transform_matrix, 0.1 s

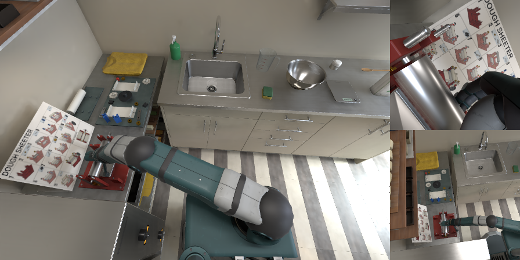R 355 687 119, 32 10 -94, 6 99 12, 43, tips 16 18 124, 22 75 125, 5 77 126. Base. Camera 10 176 971, 53 0 -85, 1 -100 0
matrix: -0.946 0.058 0.318 0.355 0.094 0.991 0.097 0.687 -0.310 0.122 -0.943 0.119; gripper: 0.043; thumb: 0.016 0.018 0.124; index: 0.022 0.075 0.125; middle: 0.005 0.077 0.126
base: 0.000 0.000 0.000

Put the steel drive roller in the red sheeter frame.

matrix: -0.946 0.058 0.319 0.354 0.094 0.990 0.101 0.687 -0.310 0.125 -0.942 0.113; gripper: 0.028; thumb: 0.019 0.056 0.111; index: 0.021 0.050 0.118; middle: 0.005 0.062 0.122
